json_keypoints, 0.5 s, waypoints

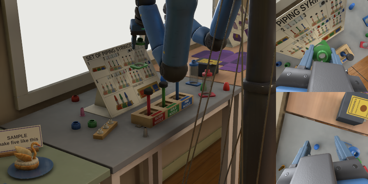R 534 -405 1047, 18 -36 -92, -89 -45 1, 69. L 434 8 1142, 37 -27 -89, -69 -72 -6, 44. Base. Camera -679 1433 1554, 59 -74 -33, -79 -61 -3
{"right": {"points": [513.2, -361.5, 1156.7, 573.9, -385.0, 1046.6, 494.8, -424.8, 1047.1]}, "left": {"points": [389.5, 40.7, 1248.2, 411.8, -15.4, 1139.5, 456.1, 31.1, 1143.7]}, "base": [0.0, 0.0, 0.000]}

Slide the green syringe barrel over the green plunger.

{"right": {"points": [509.6, -363.4, 1157.8, 570.8, -386.6, 1047.9, 491.6, -426.4, 1048.0]}, "left": {"points": [385.6, 38.8, 1249.6, 411.8, -13.5, 1141.3, 449.3, 25.9, 1145.1]}, "base": [-90.3, -48.3, 0.000]}
